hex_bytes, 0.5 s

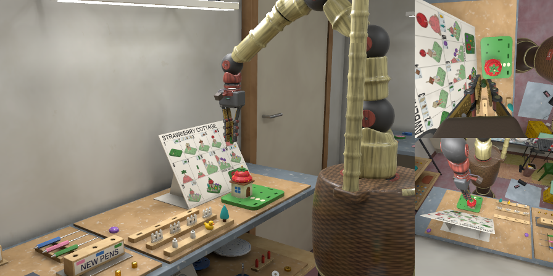R 91 386 1778, 0 100 1, 77 1 -63, 13. Base. Camera 645, 0 21 98, 100 1 0

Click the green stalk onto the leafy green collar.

8729E0B5E800800800FF8800800800
